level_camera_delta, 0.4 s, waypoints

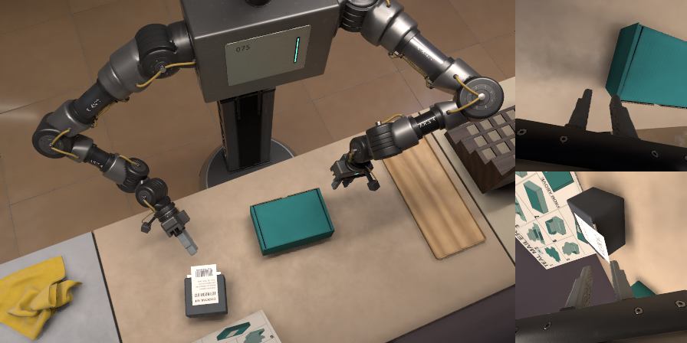R -184 1288 300, 57 41 -72, -4 88 47, 28. L 268 1258 499, -18 97 -13, -94 -21 -27, 28. Base. Camera 2251, 1 92 40, 100 -1 0

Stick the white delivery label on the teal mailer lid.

R523531473500499500500 L500500499 B500500500
